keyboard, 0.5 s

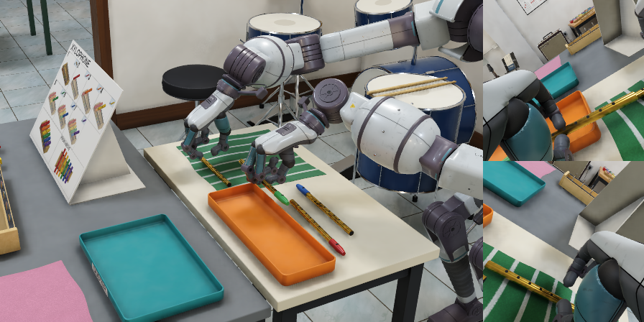R -76 788 1544, 0 100 0, -90 0 -44, 11, tips 24 35 133, 26 78 135, 9 55 82. L 62 768 1363, -22 97 -13, 84 26 48, 2, tips 24 -41 133, 27 -70 135, 9 -56 78. Base. Camera 815, 1 46 89, 100 -2 0

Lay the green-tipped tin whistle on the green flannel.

R> a46 r13 w82 q1 x1 thumb 0 1 0 middle 0 -2 7 L> a52 f4 w96 x2
